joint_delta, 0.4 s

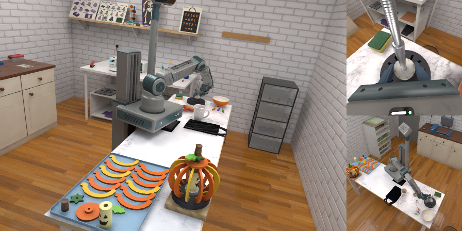R joints -72 69 18 63 43 38 80, 28 741 70, -58 42 -70, 59 81 0, 56. Torso joints 566. Base. Camera 893 -1237 738, -44 81 -38, 85 52 11

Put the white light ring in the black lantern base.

R493531489483523496473490 B500500500
